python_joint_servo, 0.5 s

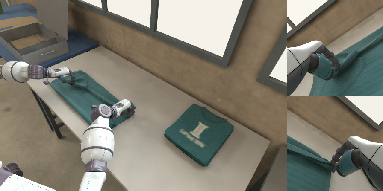R joints 92 65 -59 116 -155 59 -117, 827 -330 841, 41 -3 -91, 91 -6 41, 0, tips 21 55 151, 32 67 155, 6 64 153. L joints 92 55 -58 128 26 -75 63, 748 176 853, 35 -2 -94, -93 6 -35, 0, tips 23 -58 150, 34 -70 155, 5 -64 152. Torso joints 273. Base. Camera 294 -903 1709, 56 48 -68, 67 -74 3
right.servo_j([1.607, 1.134, -1.032, 2.020, -2.698, 1.031, -2.044])
right.gripper.move(0.000)
right.move_thumb(0.021, 0.055, 0.151)
right.move_index(0.032, 0.067, 0.155)
right.move_middle(0.006, 0.064, 0.153)
left.servo_j([1.611, 0.966, -1.021, 2.238, 0.449, -1.314, 1.101])
left.gripper.move(0.000)
left.move_thumb(0.023, -0.058, 0.150)
left.move_index(0.034, -0.070, 0.155)
left.move_middle(0.005, -0.064, 0.152)
torso.move(0.273)
base.move(0.000, 0.000, 0.000)

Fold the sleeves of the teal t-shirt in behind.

right.servo_j([1.607, 1.133, -1.032, 2.019, -2.698, 1.030, -2.044])
right.move_thumb(0.027, 0.086, 0.135)
right.move_index(0.028, 0.044, 0.143)
right.move_middle(0.007, 0.054, 0.148)
left.servo_j([1.608, 0.967, -1.021, 2.239, 0.446, -1.313, 1.101])
left.move_thumb(0.026, -0.085, 0.135)
left.move_index(0.029, -0.045, 0.143)
left.move_middle(0.007, -0.056, 0.148)
